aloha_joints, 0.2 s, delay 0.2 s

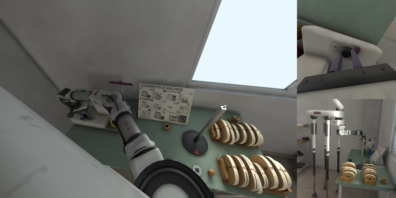R joints -53 87 -100 51 -89 80 -125, 393 664 858, 5 1 -100, -76 65 -3, 28. Torso joints 687. Base. Head 29 46. Camera 241 39 1480, 61 33 -72, 48 -88 0
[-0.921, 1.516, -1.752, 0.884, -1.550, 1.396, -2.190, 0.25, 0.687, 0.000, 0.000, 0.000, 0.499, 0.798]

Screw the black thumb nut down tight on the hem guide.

[-0.920, 1.518, -1.753, 0.884, -1.544, 1.394, -1.359, 0.20, 0.687, 0.000, 0.000, 0.000, 0.499, 0.798]
